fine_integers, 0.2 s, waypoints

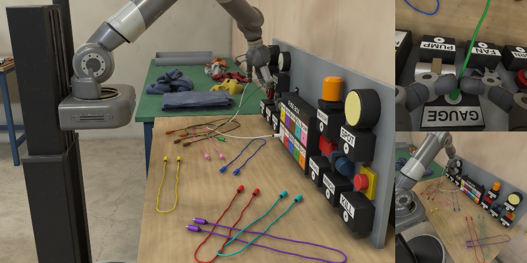R 673 356 215, 28 14 -95, -14 99 11, 2, tips 0 -17 159, 30 111 168, 0 9 158, -30 111 168. Base. Camera 294 -1254 573, 6 95 -32, 100 -7 -1
67331,35592,21548,-1709,28387,1803,212,0,-1674,15856,3034,11054,16773,0,868,15843,-3034,11077,16771,0,0,0

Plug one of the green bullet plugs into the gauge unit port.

67058,35520,22830,-1719,28355,1795,1824,0,-2087,15813,3034,12454,15673,0,2068,15943,-3034,12477,15671,17,0,-4
